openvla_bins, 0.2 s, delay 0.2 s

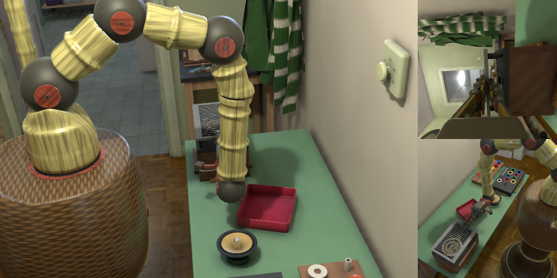R 39 -8 1597, -8 -51 86, 7 86 51, 7. Base. Camera 956, -7 -86 -50

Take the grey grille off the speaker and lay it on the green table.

127 125 126 128 128 128 0 128 128 128
